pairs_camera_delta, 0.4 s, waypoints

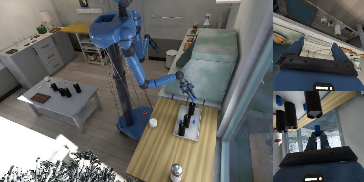R 473 60 1259, 50 86 -12, 84 -44 33, 17. L 278 -527 1968, 66 60 45, 11 -67 73, 94. Base. Camera 1993, -12 -74 -66

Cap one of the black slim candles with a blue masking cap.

R: position x=+0 y=+0 z=+0 grip=-7 | L: position x=+0 y=+0 z=+0 | base forward=+0 left=+0 turn_left=+0.0
